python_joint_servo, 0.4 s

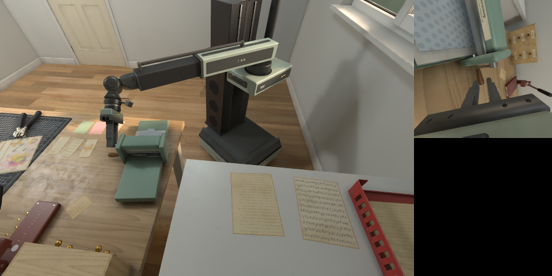R joints 102 278 49 -70 16, 42 -903 817, 62 -48 -62, 50 -37 79, 22. Torso joints 476. Camera 701 -901 1417, -54 42 -74, 62 79 -1
arm.servo_j([1.782, 0.278, 0.853, -1.226, 0.276])
arm.gripper.move(0.022)
torso.move(0.476)

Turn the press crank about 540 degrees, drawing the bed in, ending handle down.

arm.servo_j([1.791, 0.275, 0.879, -1.227, 0.263])
